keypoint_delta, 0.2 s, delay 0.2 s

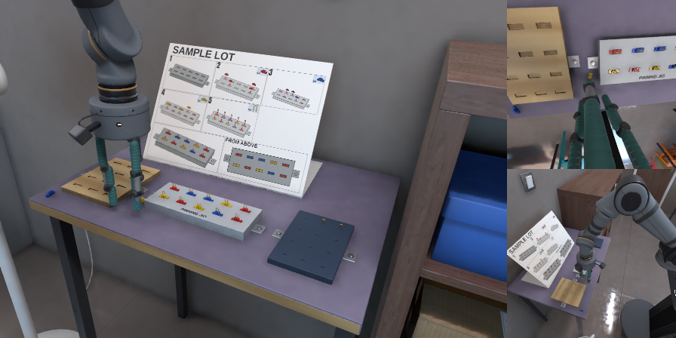R -228 409 642, -1 100 -3, 97 2 24, 45. Base. Camera 441, 2 46 89, 100 -4 0

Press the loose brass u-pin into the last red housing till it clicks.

R500456500505500501496499499
